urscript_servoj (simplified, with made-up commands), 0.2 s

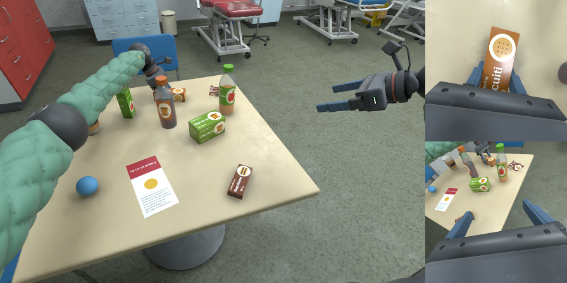R joints -8 46 43 139 -95 82 -8, 524 -476 239, 72 46 -53, 54 -84 0, 110. L joints 78 -2 -68 28 -87 86 -84, 1032 -107 21, -16 -45 -88, -94 34 0, 48. Torso joints 534. Camera 140 -30 548, 70 -22 -68, -30 -95 0
right: servoj([-0.1374, 0.8056, 0.7470, 2.4183, -1.6625, 1.4390, -0.1425])
right: rq_move(0)
left: servoj([1.3584, -0.0306, -1.1830, 0.4919, -1.5254, 1.4924, -1.4622])
left: rq_move(143)
set_torso([0.534])

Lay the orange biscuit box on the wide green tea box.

left: servoj([1.3708, -0.0167, -1.1809, 0.5252, -1.5204, 1.5074, -1.4357])
left: rq_move(151)
